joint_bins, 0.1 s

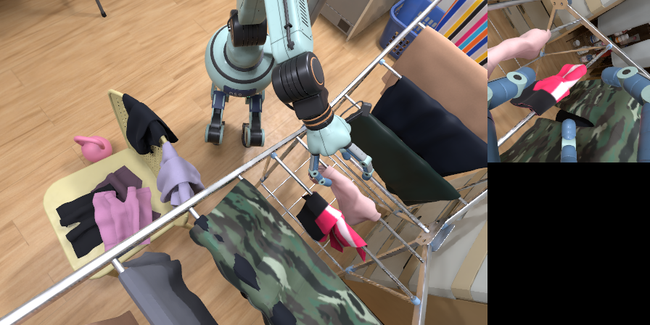R joints -11 -3 92 44 47 -4, 547 228 1008, 44 63 -64, 90 -28 34, 79, tips 0 -48 147, 41 24 147, -41 24 147. Torso joints 6. Camera 745 -54 1552, -34 8 -94, -4 99 10

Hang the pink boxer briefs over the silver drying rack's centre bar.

144 123 130 140 138 118 143 128 128 128 128 128 128 128 128 128 128
